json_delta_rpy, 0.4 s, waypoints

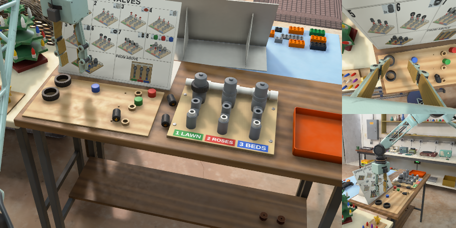R 956 -145 901, -1 -1 -100, -66 -75 2, 69. Base. Camera -273 -190 1662, 75 -18 -63, -21 -98 3

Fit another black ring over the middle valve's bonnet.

{"arm": {"position": {"x": 18.2, "y": 42.6, "z": -22.5}, "rotation": {"roll": 0.3, "pitch": -0.6, "yaw": 12.6}}, "base": {"forward": 0.1, "left": 0.1, "turn_left": 0.0}}
